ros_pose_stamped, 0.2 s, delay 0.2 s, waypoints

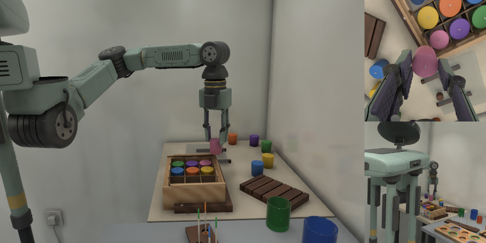R 679 -17 136, 1 1 -100, -62 79 0, 37. Base. Camera 301 -653 386, 37 89 -26, 92 -40 -4
pose: {position: {x: 0.6789, y: -0.0172, z: 0.1362}, orientation: {x: -0.326, y: 0.945, z: 0.000, w: 0.006}}
gripper: {position: 0.0368}
base: {forward: 0.0000, left: 0.0000, turn_left: 0.000}

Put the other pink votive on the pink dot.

pose: {position: {x: 0.5848, y: -0.0665, z: 0.1362}, orientation: {x: -0.312, y: 0.950, z: 0.002, w: 0.000}}
gripper: {position: 0.0321}
base: {forward: -0.0003, left: -0.0002, turn_left: 0.000}
